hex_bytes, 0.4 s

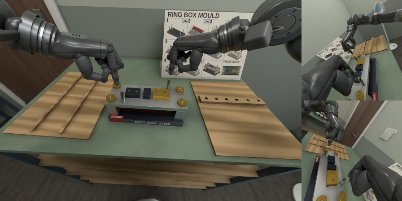R 72 182 299, -33 94 11, -77 -33 54, 0, tips 21 44 80, 17 48 124, 6 44 74, -10 40 66, -23 39 59. L -89 177 238, 34 94 6, -84 33 -43, 0, tips 21 -44 80, 18 -46 124, 6 -43 75, -10 -41 67, -23 -38 60. Base. Head -4 30. Camera 337, 2 73 69, 100 -2 0

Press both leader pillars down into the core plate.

89753D57B800800800FFF800800800800800800800800800800800800800800800712A9D537800800800FFF800800800800800800800800800800800800800800800800800800800800
